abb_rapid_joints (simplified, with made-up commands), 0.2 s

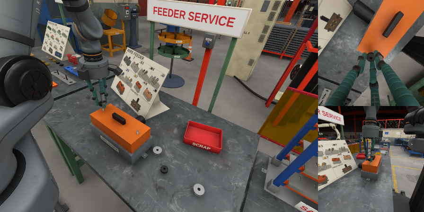R joints -42 10 25 131 -7 28 -146, 414 259 978, 0 1 -100, -15 -99 -1, 27. Torso joints 847. Base. Camera 178 -286 1385, 60 53 -60, 70 -71 7
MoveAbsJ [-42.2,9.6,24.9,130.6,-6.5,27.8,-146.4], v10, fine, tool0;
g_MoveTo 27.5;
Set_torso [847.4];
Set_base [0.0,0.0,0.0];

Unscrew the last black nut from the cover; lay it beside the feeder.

MoveAbsJ [-43.4,10.7,28.4,122.5,-8.2,33.3,-136.9], v200, fine, tool0;
g_MoveTo 18.9;
Set_base [0.0,-0.1,0.0];
